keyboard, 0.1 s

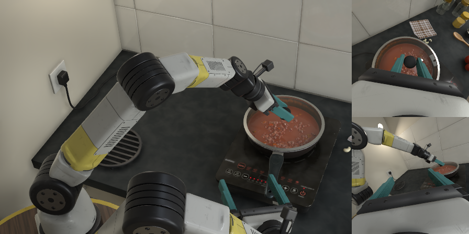R 92 1069 881, -24 7 97, 96 17 22, 110. L 242 1221 1277, 64 75 17, 26 0 -97, 39. Camera 2240, -5 69 72, 100 7 0

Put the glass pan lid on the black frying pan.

L> x10
